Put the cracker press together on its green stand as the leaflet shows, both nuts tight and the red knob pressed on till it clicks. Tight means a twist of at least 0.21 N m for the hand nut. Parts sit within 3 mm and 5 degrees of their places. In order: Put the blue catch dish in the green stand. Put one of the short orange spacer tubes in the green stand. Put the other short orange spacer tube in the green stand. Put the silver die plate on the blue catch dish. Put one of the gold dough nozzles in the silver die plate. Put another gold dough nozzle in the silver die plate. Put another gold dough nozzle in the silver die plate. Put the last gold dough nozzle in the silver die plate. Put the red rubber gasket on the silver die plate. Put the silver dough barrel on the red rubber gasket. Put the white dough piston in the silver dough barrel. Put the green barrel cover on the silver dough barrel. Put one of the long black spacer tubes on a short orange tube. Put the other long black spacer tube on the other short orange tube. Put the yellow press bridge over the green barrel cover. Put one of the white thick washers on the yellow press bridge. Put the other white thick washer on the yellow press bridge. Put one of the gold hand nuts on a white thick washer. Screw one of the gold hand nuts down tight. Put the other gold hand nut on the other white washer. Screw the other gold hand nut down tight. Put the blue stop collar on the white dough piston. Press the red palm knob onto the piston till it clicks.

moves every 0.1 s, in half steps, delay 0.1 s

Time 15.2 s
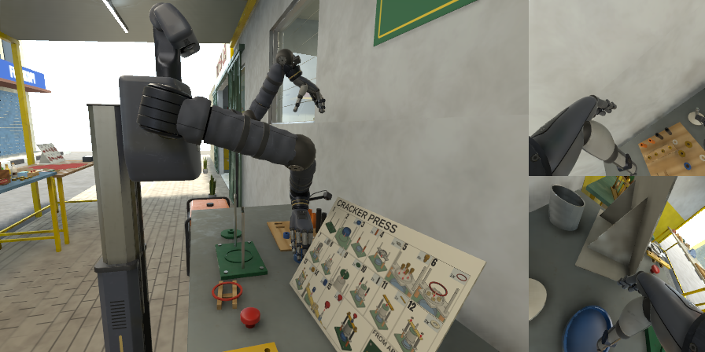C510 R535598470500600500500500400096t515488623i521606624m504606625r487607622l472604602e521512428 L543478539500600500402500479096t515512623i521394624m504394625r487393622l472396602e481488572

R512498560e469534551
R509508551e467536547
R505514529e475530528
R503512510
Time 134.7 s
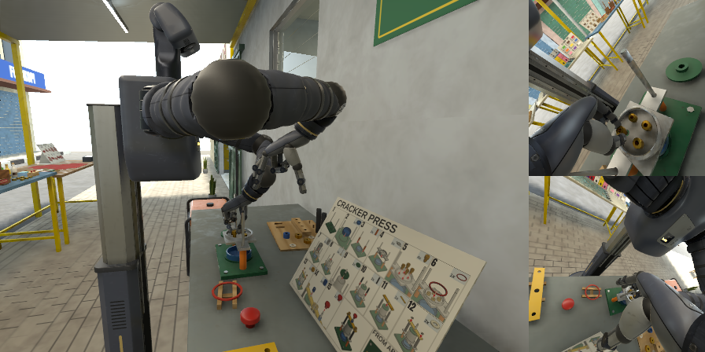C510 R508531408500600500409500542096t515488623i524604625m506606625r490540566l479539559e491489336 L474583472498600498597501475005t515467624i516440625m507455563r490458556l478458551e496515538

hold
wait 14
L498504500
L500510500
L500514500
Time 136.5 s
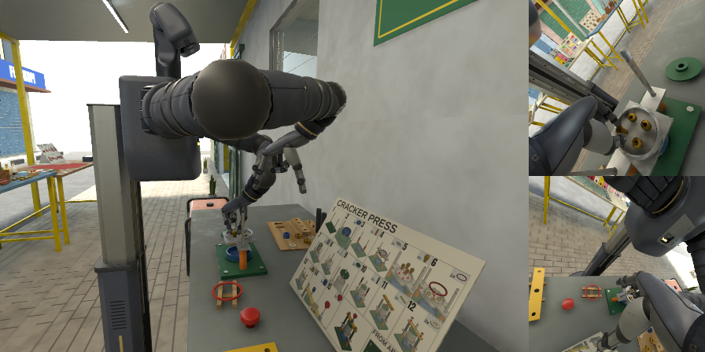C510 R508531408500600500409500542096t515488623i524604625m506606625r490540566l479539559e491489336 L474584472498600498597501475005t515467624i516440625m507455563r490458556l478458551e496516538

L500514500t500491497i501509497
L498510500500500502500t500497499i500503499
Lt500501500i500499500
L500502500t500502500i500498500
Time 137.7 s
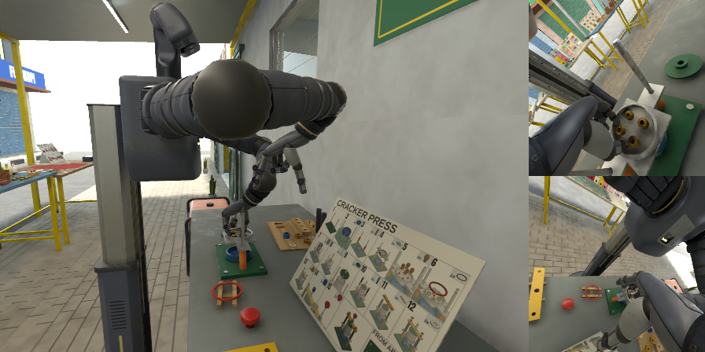C510 R508531408500600500409500542096t515488623i524604625m506606625r490540566l479539559e491489336 L474587472497600498597502475017t515477624i515433625m507456570r490459562l479461557e495518537

Lm500500502r500500502l500500502
Lt499501500i499498500m499500504r500501502
Lt500495499i500503499m499500502
Lt500491499i501508499m500500498r500500498l500500498
Lt501488498i502511498l501500497
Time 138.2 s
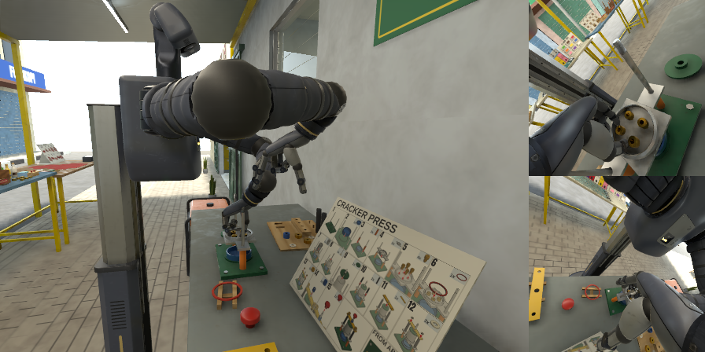C510 R508531408500600500409500542096t515488623i524604625m506606625r490540566l479539559e491489336 L474587472497600498597502475018t515477624i515433625m506456573r490460565l479461559e495518537

Li501508498m500500497r500500497
Lt500505501i499492501m500500502r500500502l500500502
Lt499507502i498490502r500500502l500500502
Lt499508502i498490502
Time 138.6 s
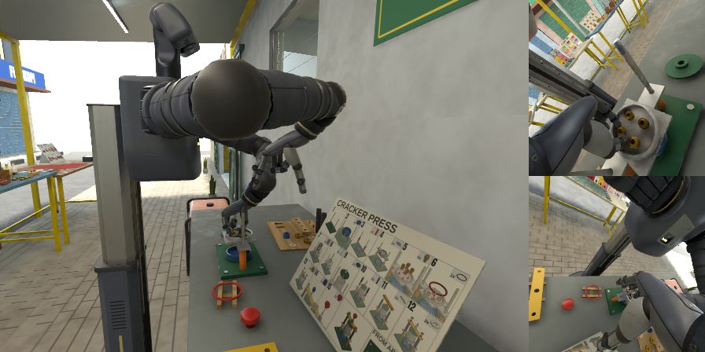C510 R508531408500600500409500542096t515488623i524604625m506606625r490540566l479539559e491489336 L474587472497600498597502475006t516469623i516440624m506456570r490460563l479460557e495518537

Lt499503501i499497501m500500502r500500502l500500501
Lt500502500
L498500500
Li499497500
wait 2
Lt500499500
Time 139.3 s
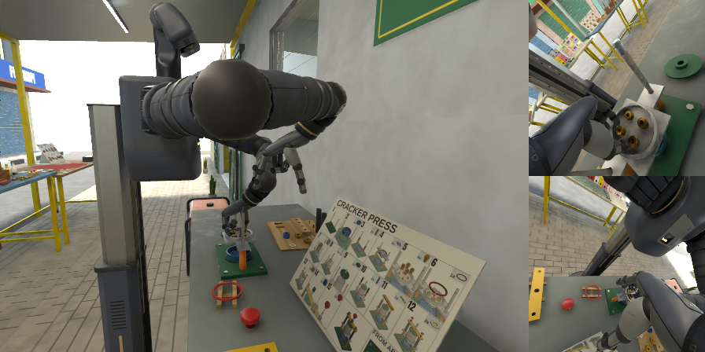C510 R508531408500600500409500542096t515488623i524604625m506606625r490540566l479539559e491489336 L474587472497600498597502475016t515475624i515432625m506456574r490460566l479461559e495518537

hold
hold
Li499497500
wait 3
Li500496501
Ri498502499m499487500 Lt501500500
Ri495502499m499461491
Ri493502499m499443468
Ri494502499m501452454 Li499497500
Ri496501499m501476459
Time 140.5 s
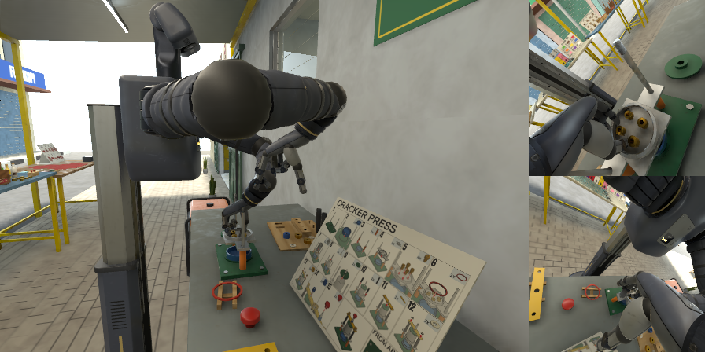C510 R508531408500600500409500542083t515488623i519604625m505568615r490540566l479539559e491489336 L474587472497600498597502475016t515475624i515432625m506456574r490460566l479461559e495518537

Rm501494479
Rm500499492 Lt499500500
hold
Rm500500499
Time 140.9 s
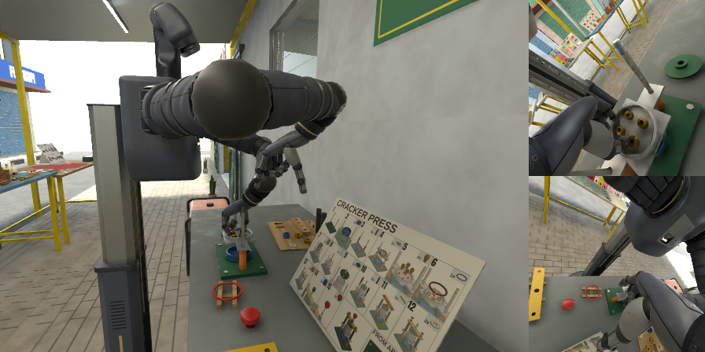C510 R508531408500600500409500542072t515488623i515605624m506544575r490540566l479539559e491489336 L474587472497600498597502474016t515475624i515432625m506456574r490460566l479461559e495518537

Li499497501
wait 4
Li498497500
hold
hold
Lt501500500
Li499497500
hold
hold
hold
R492508503500498500500t500505502i500496502 L498484500
R481520508500496500500t500502501i500499501 L500464502500498500500i500496500
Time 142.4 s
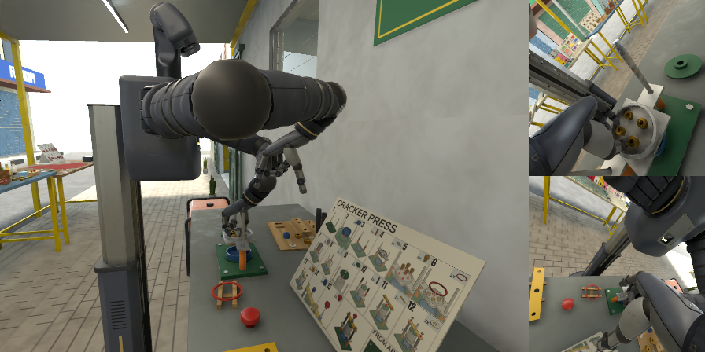C510 R508531408500600500409500542072t515488623i515605624m506544574r490540566l479539559e491489336 L474586472497600498597502474016t515475624i515432625m506456574r490460566l479461559e495518537

R468542515500494500500 L511448513500492498500i500499500
R462566518500492500500t500499500 L521442526502484498500i501502500
R458580522500490500500 L530442537500474500500e490458555
R458584522500490500500 L540444546500468500500
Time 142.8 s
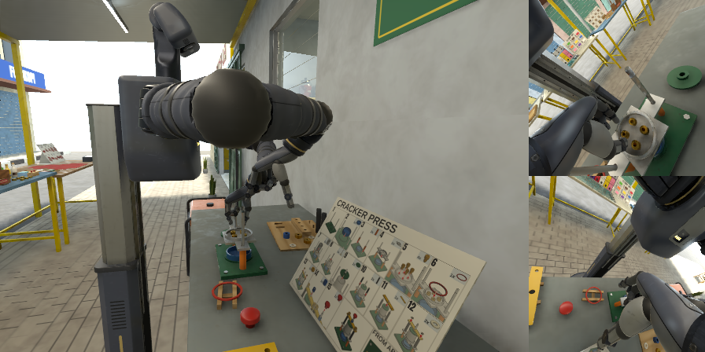C510 R501542411500600500407500537069t515489624i515603625m506544574r490540566l479539559e491492336 L477575476498600498599501483017t515475624i515430625m506456574r490460566l479461559e495512543

R458584522500490500500 L545446553500466500500
R458584520500492500500 L545446555500464500500i500501500
R458584520502492500500 L547448557502462500500
R458586518502490500500 L547452557502464500500
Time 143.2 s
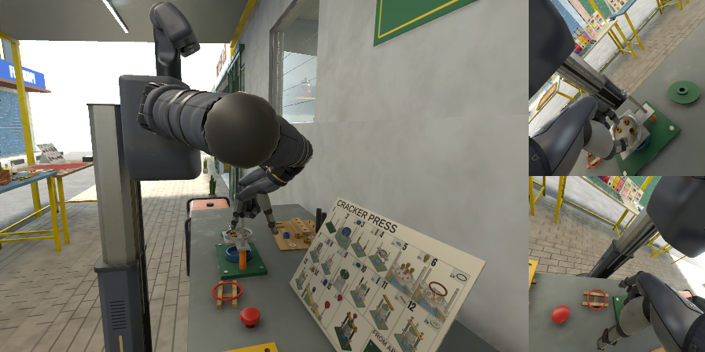C510 R492561416500600499405500530069t515489624i515602625m506544574r490540566l479539559e494498338 L487563487499600497599501510016t515475624i515431625m506456574r490460566l479461559e490503558

R458586518500490500500e520536522 L547454555502464500500e467464553
R460586518500492500500e520538524 L549456557502462500500
R462586518502492498500e517544530 L549458557500462500500
R462586518502492498500 L547458557500464500500
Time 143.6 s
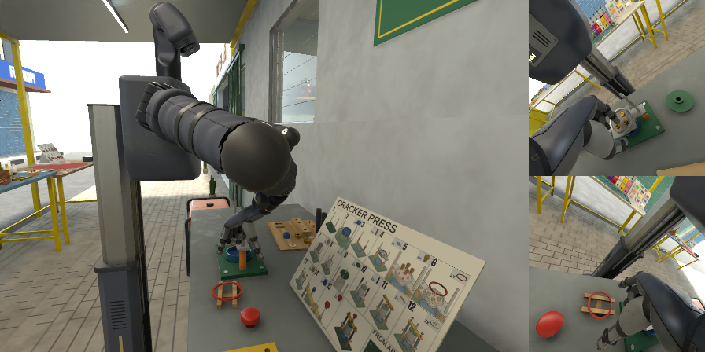C510 R483581419500600500403500524069t515489624i515602625m506544574r490540566l479539559e498507343 L497552500500600498592501538016t515475624i515431625m506456574r490460566l479461559e482496571

R466580517500492500500 L547460557502464500500
R471570513500494500500 L547460555502462500500
R481552508502496500500 L549462555502462500500
R489534505 L547464555502462500500
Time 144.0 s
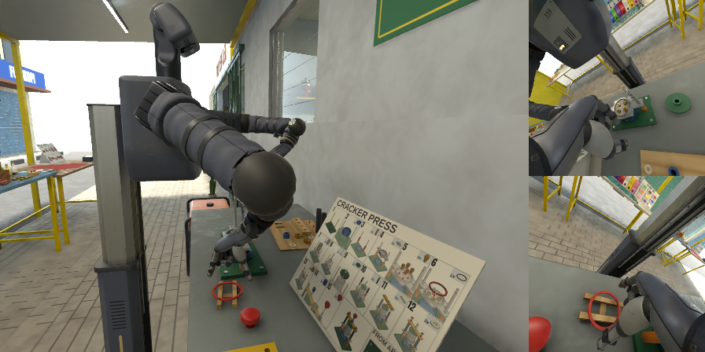C510 R476596423500600500402500519069t515489624i515602625m506544574r490540566l479539559e501517350 L506544511500600498580501560016t515475624i515431625m506456574r490460566l479461559e474492579

R494518501 L547464555502464500500e476480520
L547466555500464500500e483478512
L547468555500462500500
L547470557502462500500
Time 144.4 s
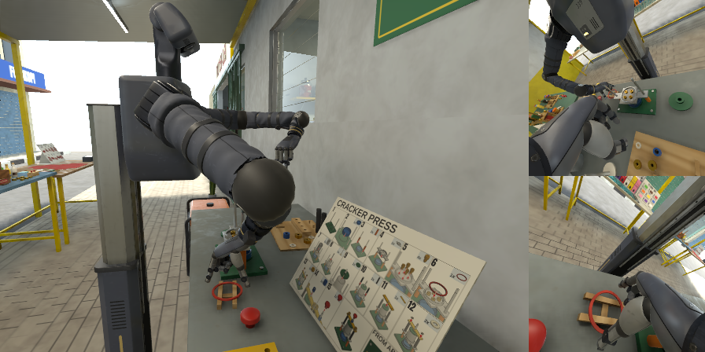C510 R474601423500600500402500518069t515489624i515602625m506544574r490540566l479539559e500520352 L518536525500600499557501582016t515475624i515431625m506456574r490460566l479461559e469488582

L549472557502464498500
L549474555502464498500
L545480553502464500500
L541488550500466500500
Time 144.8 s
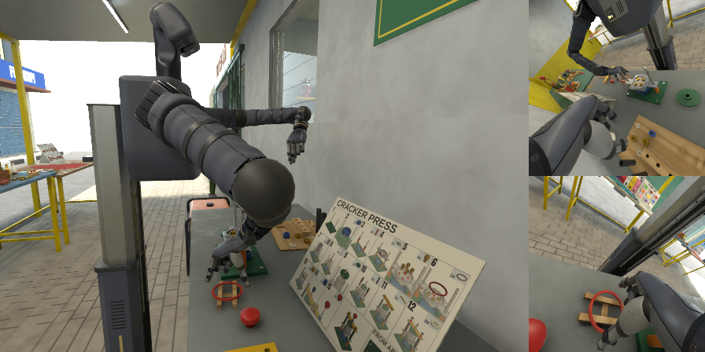C510 R475601423500600500402500518069t515489624i515602625m506544574r490540566l479539559e500520351 L529529538500600500531500595016t515475624i515431625m506456574r490460566l479461559e466486584

L534502540500474500500
L521514526502482500500e500498500
L511512511
hold
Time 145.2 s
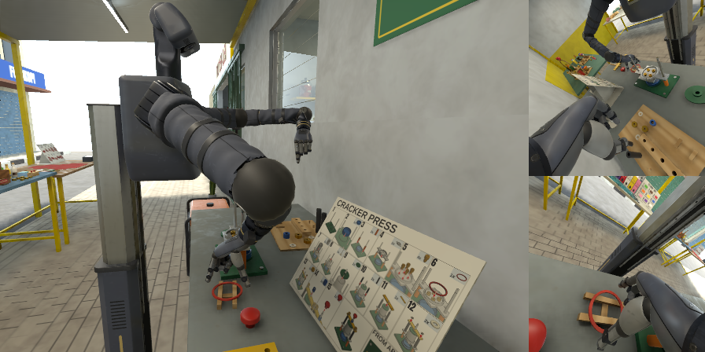C510 R475601423500600500402500518069t515489624i515602625m506544574r490540566l479539559e500520351 L535531546499600500514500599016t515475624i515431625m506456574r490460566l479461559e466486584

hold
hold
R500500500
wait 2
R502512498
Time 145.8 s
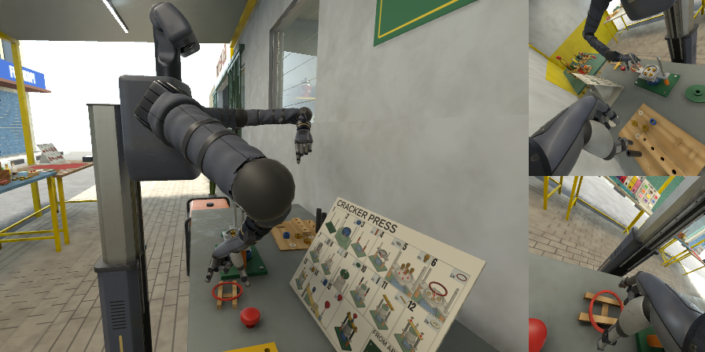C510 R475601423500600500402500518069t515489624i515602625m506544574r490540566l479539559e500520351 L535531546500600500514500599016t515475624i515431625m506456574r490460566l479461559e466486584

R502524498
R500528500
R500526500
R500516500
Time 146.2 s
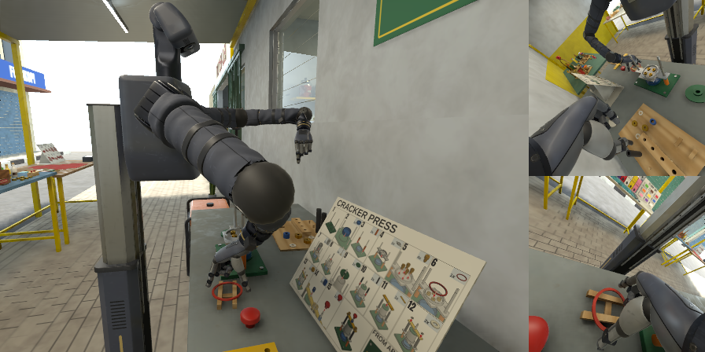C510 R475605423500600500402500518069t515489624i515602625m506544574r490540566l479539559e500522353 L535531546500600500514500599016t515475624i515431625m506456574r490460566l479461559e466486584

hold
hold
Rt500505501i500496501
Rt500506501i500495501
